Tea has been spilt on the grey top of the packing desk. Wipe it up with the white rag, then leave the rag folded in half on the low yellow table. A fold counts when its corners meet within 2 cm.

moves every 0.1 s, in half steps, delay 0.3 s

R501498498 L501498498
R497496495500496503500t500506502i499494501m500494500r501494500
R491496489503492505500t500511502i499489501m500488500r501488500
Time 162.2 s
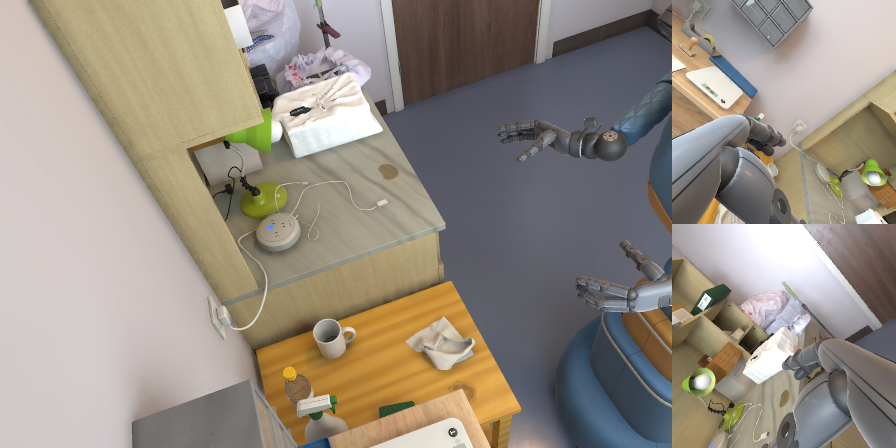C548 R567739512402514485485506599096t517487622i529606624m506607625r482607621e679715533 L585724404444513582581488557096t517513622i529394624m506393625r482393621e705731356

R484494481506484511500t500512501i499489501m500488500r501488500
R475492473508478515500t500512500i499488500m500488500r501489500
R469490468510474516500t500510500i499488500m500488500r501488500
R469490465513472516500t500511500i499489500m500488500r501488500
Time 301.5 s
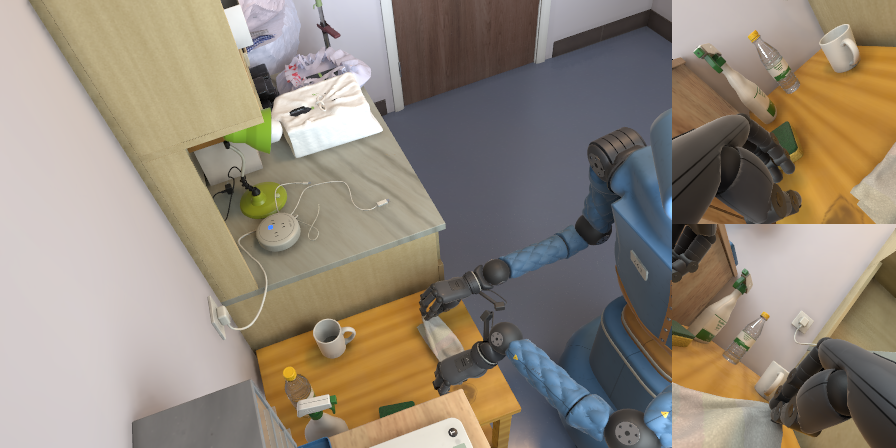C548 R500833453432571481432429481000t516540624i524548624m506550626r487548621e621813495 L510825399490600499598510519018t517471623i525436625m506435624r486436621e586770341

R485506495
R491510498
R497512500
R502512501
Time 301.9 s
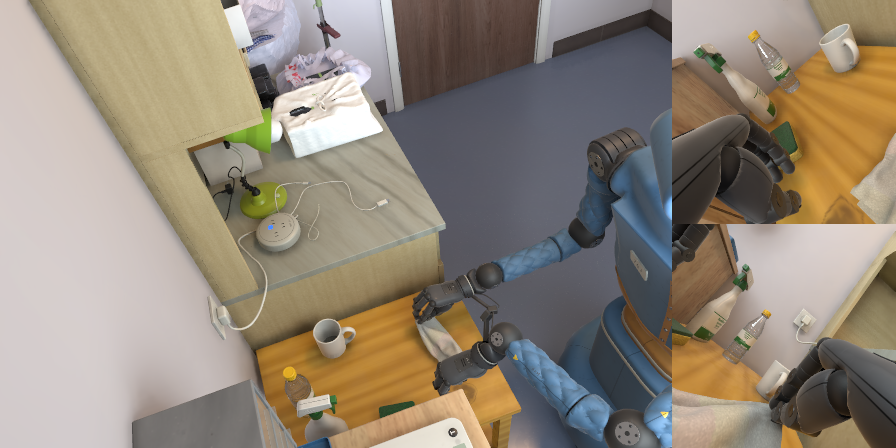C548 R496835452432571481432429481000t516540624i524548624m506550626r487548621e617813494 L510825399490600499598510519018t517471623i525436625m506435624r486436621e586770341

R506512502
R510510503
R513508503
R514508502
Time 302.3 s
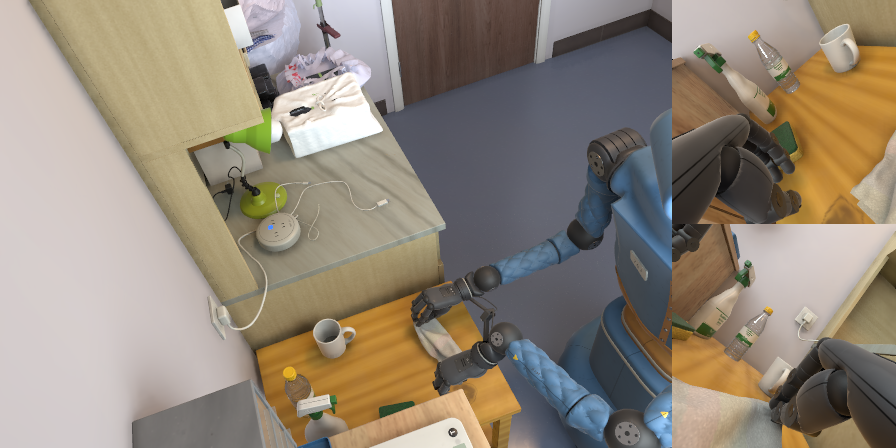C548 R495838452432571481432429481000t516540624i524548624m506550626r487548621e616813493 L510825399490600499598510519018t517471623i525436625m506435624r486436621e586770341

R514508502
R515506505
R515504505
R516504503
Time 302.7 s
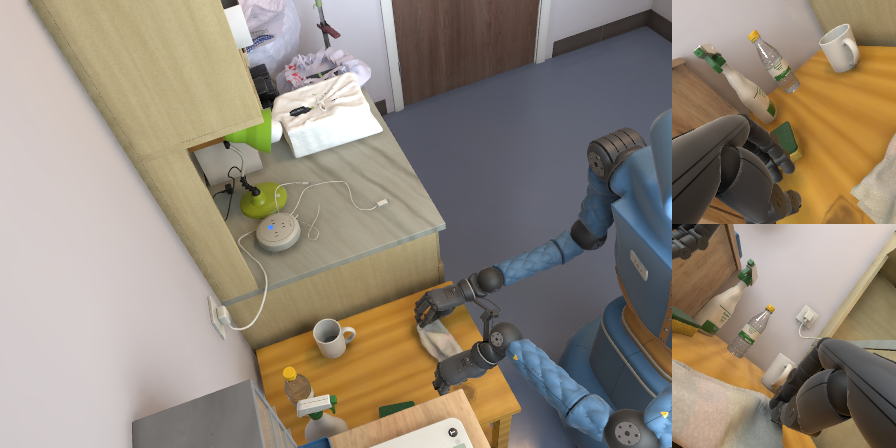C548 R498841453432571481432429481000t516540624i524548624m506550626r487548621e619813492 L510825399490600499598510519018t517471623i525436625m506435624r486436621e586770341

R516504503
R516504503
R516504503
R511500502
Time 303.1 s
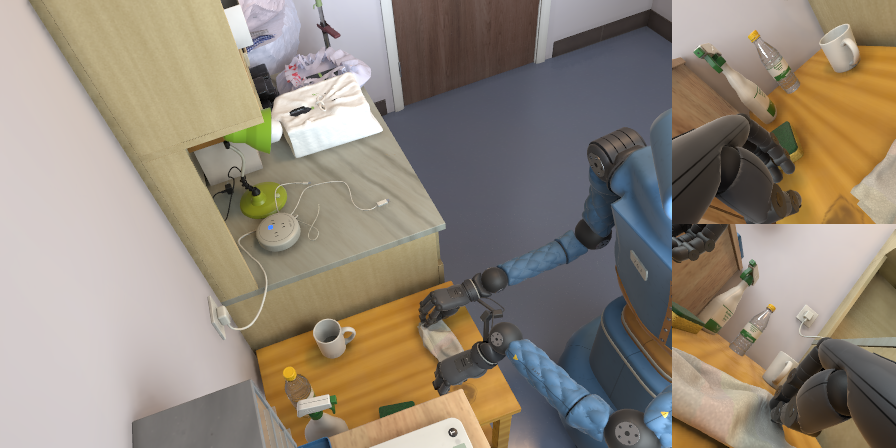C548 R501842454432571481432429481000t516540624i524548624m506550626r487548621e622813493 L510825399490600499598510519018t517471623i525436625m506435624r486436621e586770341

hold
R501498498
hold
hold
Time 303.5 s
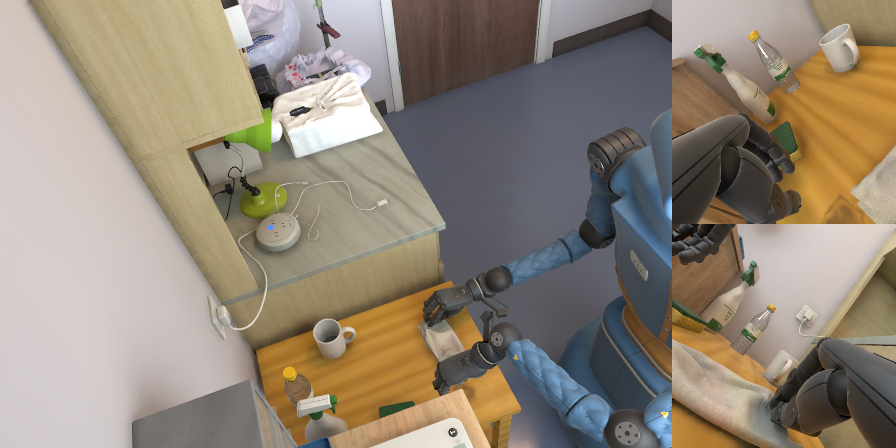C548 R503843454432571481432429481000t516540624i524548624m506550626r487548621e624813493 L510825399490600499598510519018t517471623i525436625m506435624r486436621e586770341

hold
L502502510500508500500t500506500i501494500m500494500r499494500
L503508521500518497500t500507500i501493500r499493500
L502512531500528494500
L503514537500532494500m500498500
